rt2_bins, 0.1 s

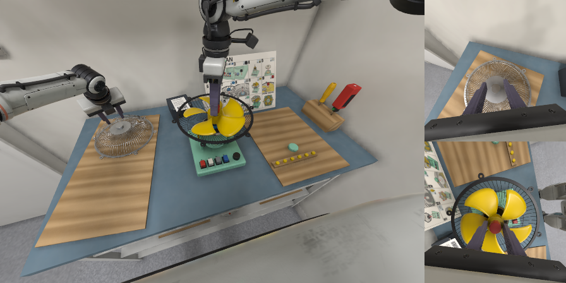R 533 -139 236, 0 0 -100, -91 41 0, 44. L 732 270 118, 45 23 -86, 45 -89 0, 48. Base. Head -15 50. Camera 144 -21 534, 62 -17 -76, -27 -96 0

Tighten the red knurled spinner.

0 128 128 128 128 128 169 167 128 128 128 128 128 128 159 128 128 128 128 128
